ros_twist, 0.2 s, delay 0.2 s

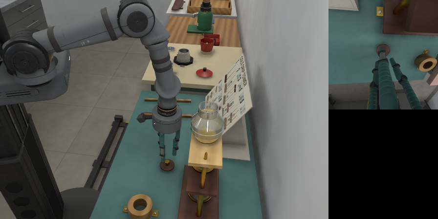R 465 -156 814, -1 0 -100, 40 -92 0, 44. Base. Camera 308 -861 1564, 16 78 -60, 98 -21 0

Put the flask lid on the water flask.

twist: {linear: {x: 0.007, y: -0.010, z: -0.077}, angular: {x: 0.00, y: 0.00, z: 0.00}}
gripper: {position: 0.044}
cmd_vel: {linear: {x: 0.000, y: 0.000}, angular: {z: 0.00}}
